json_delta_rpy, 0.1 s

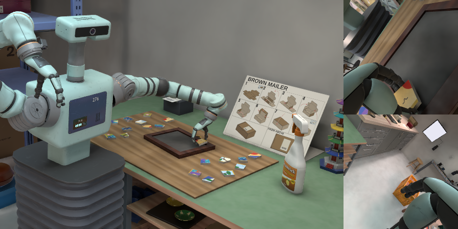R 364 -391 505, 0 0 -100, 100 0 0, 81, tips 13 -10 103, 18 89 104, 3 90 105. L 206 613 50, 5 10 -99, 40 91 11, 42, tips 13 -11 104, 17 -64 105, 4 -65 105. Base. Camera 1323 -1141 874, -56 76 -32, 79 61 5

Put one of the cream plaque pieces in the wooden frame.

{"left": {"position": {"x": 0.0, "y": 0.5, "z": -2.2}, "grip": 0.33}}
